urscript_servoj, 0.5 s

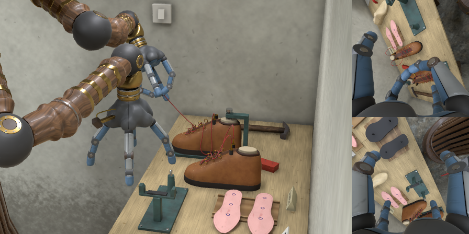R joints 73 61 -103 133 60 -101 -29, 467 -261 1074, 0 0 -100, 0 100 0, 195, tips 0 -110 179, 109 0 179, 0 109 179, -109 0 179. L joints -54 75 116 133 -32 -106 -83, 556 194 1085, 41 -43 -80, -90 -8 -42, 0, tips 0 7 163, 117 0 177, 0 -9 164, -116 0 176. Torso joints 547. Base. Camera 549 -1653 1790, 3 92 -39, 100 -3 -1
servoj([1.2685, 1.0686, -1.7962, 2.3273, 1.0532, -1.7601, -0.5037]) # right
rq_move(0) # right
set_thumb([0.000, -0.110, 0.179]) # right
set_index([0.109, 0.000, 0.179]) # right
set_middle([0.000, 0.109, 0.179]) # right
set_ring([-0.109, 0.000, 0.179]) # right
servoj([-0.9450, 1.3040, 2.0312, 2.3192, -0.5654, -1.8520, -1.4527]) # left
rq_move(255) # left
set_thumb([0.000, 0.007, 0.163]) # left
set_index([0.117, 0.000, 0.177]) # left
set_middle([0.000, -0.009, 0.164]) # left
set_ring([-0.116, 0.000, 0.176]) # left
set_torso([0.547])
set_base([0.000, 0.000, 0.0000])

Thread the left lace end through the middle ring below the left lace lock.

servoj([1.2695, 1.0688, -1.7962, 2.3282, 1.0532, -1.7600, -0.5038]) # right
servoj([-0.8334, 1.3436, 2.1216, 2.3115, -0.5697, -1.7618, -1.2626]) # left
set_thumb([0.000, -0.008, 0.149]) # left
set_index([0.116, 0.000, 0.177]) # left
set_middle([0.000, 0.017, 0.141]) # left
set_base([0.000, 0.000, -0.0003])
